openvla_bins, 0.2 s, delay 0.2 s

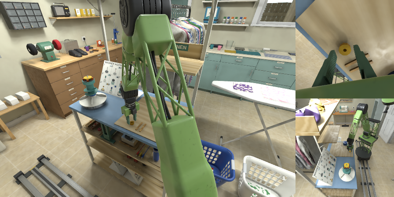R -110 158 920, 0 84 54, 74 -36 56, 43. Base. Head -17 33. Camera 667, 0 -84 -55

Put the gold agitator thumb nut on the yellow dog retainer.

128 132 131 128 128 128 99 128 128 128 128 128
